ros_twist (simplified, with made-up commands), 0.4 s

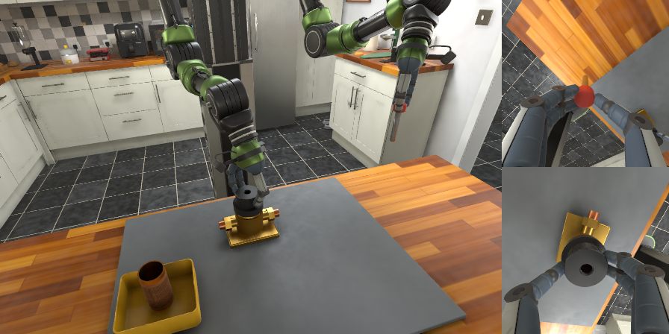R 648 -134 129, -8 -3 -100, -93 -35 9, 50, tips 0 -34 145, 12 33 146, -12 33 147. L 646 280 294, -3 4 -100, 65 -76 -5, 19, tips 0 19 145, 12 -17 146, -12 -17 146. Base. Camera 1186 -278 551, -82 24 -53, 31 95 -5

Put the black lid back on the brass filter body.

right_twist: {linear: {x: -0.004, y: -0.001, z: 0.003}, angular: {x: 0.00, y: 0.01, z: 0.08}}
right_gripper: {position: 0.038}
right_thumb: {thumb_x: 0.000, thumb_y: -0.068, thumb_z: 0.018}
right_index: {index_x: 0.000, index_y: 0.054, index_z: 0.012}
right_middle: {middle_x: 0.000, middle_y: 0.057, middle_z: 0.013}
left_twist: {linear: {x: 0.000, y: 0.000, z: 0.000}, angular: {x: 0.00, y: 0.00, z: 0.00}}
left_gripper: {position: 0.004}
left_thumb: {thumb_x: 0.000, thumb_y: 0.000, thumb_z: 0.000}
left_index: {index_x: 0.000, index_y: 0.000, index_z: 0.000}
left_middle: {middle_x: 0.000, middle_y: 0.000, middle_z: 0.000}
cmd_vel: {linear: {x: 0.000, y: 0.000}, angular: {z: 0.000}}
